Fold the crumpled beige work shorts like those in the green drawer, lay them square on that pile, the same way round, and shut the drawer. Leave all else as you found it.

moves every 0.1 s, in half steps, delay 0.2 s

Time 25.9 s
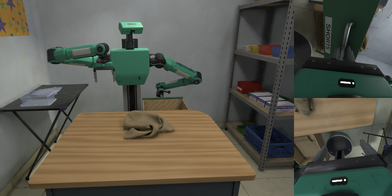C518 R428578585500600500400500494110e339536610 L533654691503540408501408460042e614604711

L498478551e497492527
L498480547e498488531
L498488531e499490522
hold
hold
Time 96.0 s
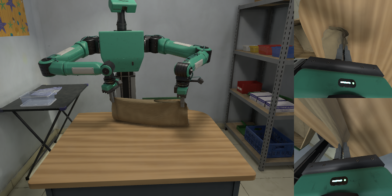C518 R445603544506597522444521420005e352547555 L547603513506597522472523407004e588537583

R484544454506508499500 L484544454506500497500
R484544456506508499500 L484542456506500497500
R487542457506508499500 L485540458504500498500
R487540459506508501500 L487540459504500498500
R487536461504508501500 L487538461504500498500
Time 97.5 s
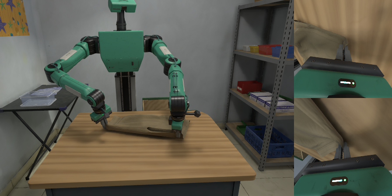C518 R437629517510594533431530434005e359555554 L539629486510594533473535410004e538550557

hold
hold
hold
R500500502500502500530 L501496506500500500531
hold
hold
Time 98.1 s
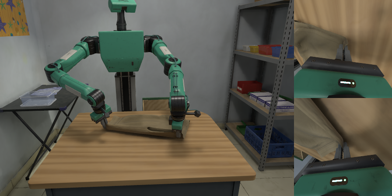C518 R437629517510594533431530434005e359555555 L539629485510594533473534410004e537550557

hold
R500496502498500500503 L499494508498500500503
R500486496494500503500 L499484504494502501500
R497472490490502503504 L498468502488502503504
R497462488487504506500 L498460500487502506500
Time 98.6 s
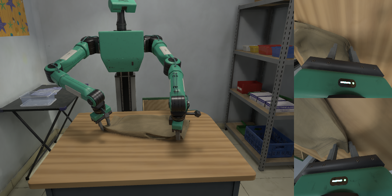C518 R437629517510594532430529434038e359554554 L539629485510594532473534410038e541549558

R497460490485506506503 L498458500485502506503
R497460490485506506500 L496458499485504506500
R495462491487506506500 L498458496485504506500e540478513
R498464498491508505500 L496464499491508505500e523480509
R503470512494510503507 L493470505495514505507e515486504
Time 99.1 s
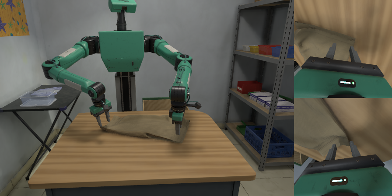C518 R436620514506598519426517435045e356547553 L538619484506598519469520407045e558544563

R507466525494512503500 L485466510495522505500
R512456535492516503505 L483456512493528505505
R515450540492520503500 L480452515493532505500
R517450540492520503504 L478454517493534505504
R519452540493520505500 L476456515493534505500
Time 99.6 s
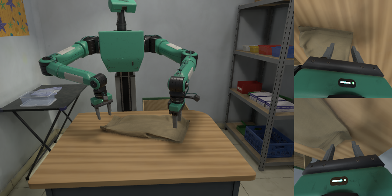C518 R438610518505599512419511443057e352542554 L536610485505599511452512413057e566539566

R521456540493520505506 L474456515493534505505
R523458541493520505500 L474458515495534505500
R525458543492522503503 L472458518495534505504
R526464545492522503500 L472462518493532505500e510480503
R525468543494522503500 L474466517495532505500e508482503
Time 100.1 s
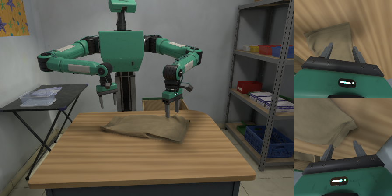C518 R444598529502600504409503459070e353537552 L529599489503600504426505433070e572535569

R525472543496522502500 L474470515496534502500
R527474541500524502503 L479476513498534502503
R529476541500524500500 L479478513500536500500
R531476540500524500500 L480478515500536500500
R533476542500524500500 L478478515500534500500
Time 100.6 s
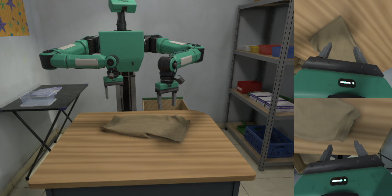C518 R451591540500600500402500480073e359535550 L523591492500600500409500458073e574532570

R535478542500524500503 L480480515500534500503
R537480542500524500500 L478480515500534500500
R539480541500524500500 L478482515500534500500
R542482543500524500500 L476482515500536500500
R542484543500524500503 L474482515500534500503
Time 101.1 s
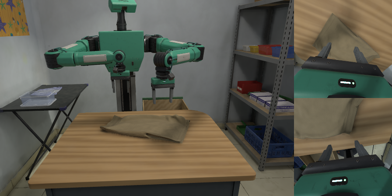C518 R461585550500600500400500502076e369534547 L517586496500600500401500489076e574530570

R542486543500524498500 L474482517500534500500e493488495
R543488541500524498500 L474482517500534500500
R537492536500520500500 L480486515500530500500
R527494527500514500500 L483488510500522500500
R516496516 L489492505500512500500
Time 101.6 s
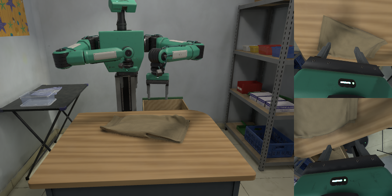C518 R473582561500600500403500524079e382533545 L511582499500600500402500521079e573528569

R505498507500502500500
hold
hold
hold
hold
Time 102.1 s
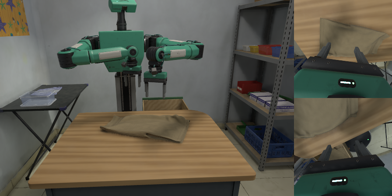C518 R476581564500600500404500528079e385533544 L509581500500600500404500529079e573527569

hold
R498496500
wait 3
R506510499 L494510501
R516520496 L492524499500500498497
R527532491 L488540498
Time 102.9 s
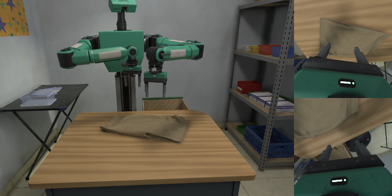C518 R476582563500600500404500528079e386533544 L509582500500600500404500529079e572528568

R535540486500500498496 L486550498500502500496
R536546485 L484556498
R536546485 L481556496500502500497
R538544485 L481556496
R536544483500500500497 L481556496e479522491
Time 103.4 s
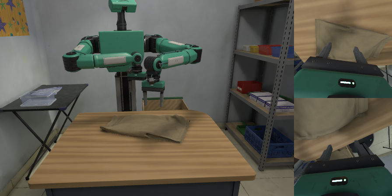C518 R485593559500600500404500528075e394539545 L506595499500600500405500530071e569535567

R538544483 L483556496
R538544481 L481556496498502500495
R536542481 L481556496
R536544481498500498496 L481556496500502500500
R536542477494502501500 L483554496
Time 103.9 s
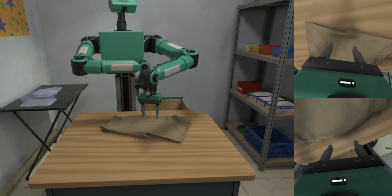C518 R496605554500600501404500528072e404545547 L501611497500600500405500531066e564541565

R537542475490502501500 L483552496500502500496
R537542477488502501500 L486544498
R535542475488502501495 L490530499
R537540473488502503500 L494516501
R535538474490502503500
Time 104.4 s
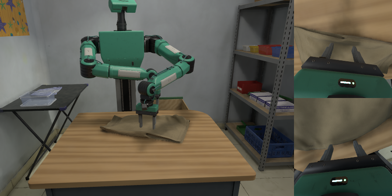C518 R506617547498600493405500530063e415549550 L498624496500600501405500532062e558548564

R528530478492502501500
R518522486494502501500 L498496502
R509508493
hold
R498498500498500498500
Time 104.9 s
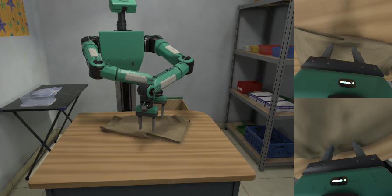C518 R513625542495599488405499532063e425551554 L498625496500600500405500532062e558549564

hold
hold
R498508502 L498508502
R498518502 L498518502
R498524502 L498524502
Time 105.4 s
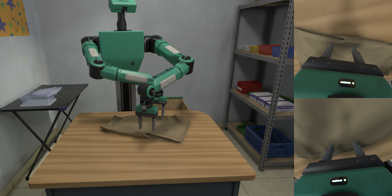C518 R513626542496599487405500532063e424551554 L498625496500600500405500532062e558549564

R496524502 L498524500
R498522502 L498524502
R498520502500500500497 L498522502e488508498
R498512502 L498512502
hold
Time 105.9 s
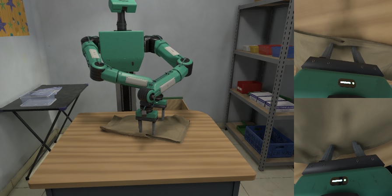C518 R513631542496599487405500532061e425554556 L498632496500600501405500532062e556552564

hold
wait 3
R496506502 L498500500
R496504502 L498504500
hold
hold
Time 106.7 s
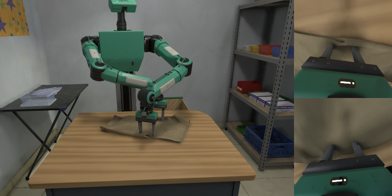C518 R513631542496599487405500532061e425554556 L498633496500600500405500532062e555552564

hold
R496504502500500500490 L498500502500500500490
R496504502500500500490 L498500502500500500490
R498504502500500500490
R498504502500500502503 L500500502
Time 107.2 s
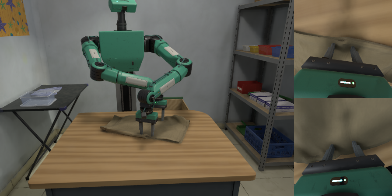C518 R513631542496599487405501532051e425554556 L497633496500600500405500532052e555552564

hold
R496504502500500500490 L500500502500500500492
R496504502500500500490
hold
hold
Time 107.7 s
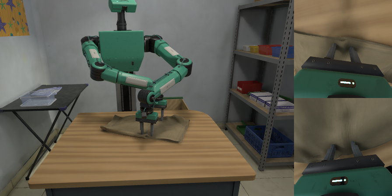C518 R513631542496599487405500532044e425554556 L498633496500600500405500532044e555552564

R498504502500500500492 L498500502500500500491
hold
hold
R496504502500500500490 L498500500500500498493
R496504502500500500490
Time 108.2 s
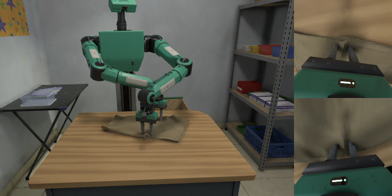C518 R513631542496599487405501532037e425554556 L498633496500600500405500532035e556552564

R496504502500500502503
R496504502500500502493 L498500502498500500490
R496504502500500500490 L498500502498500500490
R496504502500500500490 L498500502500500500503
hold
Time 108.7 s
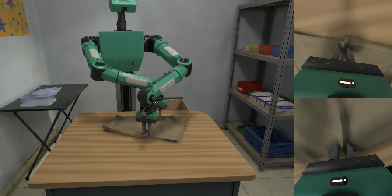C518 R513631542496599487405501532021e425554556 L498633496500600500405500532019e556552564

R498504502500500500507
hold
R498504502500500500490 L498500502500500500490
R496504502500500500490 L498500502500500500490
R496504502500500500490
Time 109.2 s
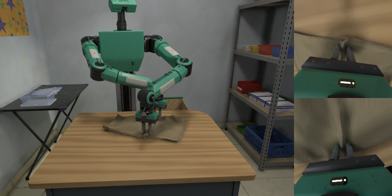C518 R513631542496599487405501532022e425554556 L498633496500600500405500532014e555552564

R496504502500500500493
R498504502500500502493 L498500500500500500494
R498504502500500502494 L498500500500500500494
R498504502500500500494
hold
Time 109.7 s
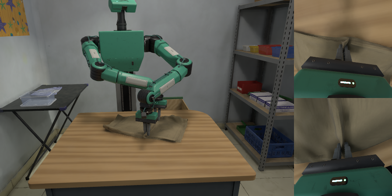C518 R513631542495599487405500532007e426554556 L498633496500600500405500532005e555552564

hold
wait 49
L498500502500500500526
hold
hold
hold
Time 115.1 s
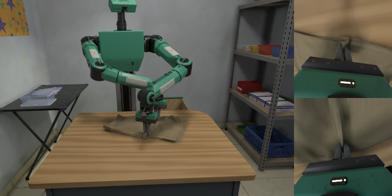C518 R513631542496599487405500532007e425554556 L498633496500600500405500532028e555552564

L500500500500500500534
hold
hold
hold
hold
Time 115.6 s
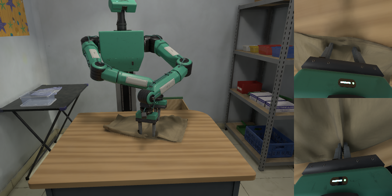C518 R513631542496599487405500532007e425554556 L498633496500600500405500532064e555552564

L496504502
hold
L498504502
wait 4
L498504502500500500490
hold
hold
hold
L498504502500500500490
hold
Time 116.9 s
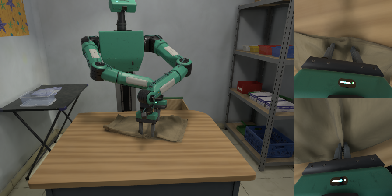C518 R513631542496599487405500532007e425554556 L498633496500600500405500533054e555552564

hold
hold
L498504502500500500490
hold
L498504502500500500497
hold
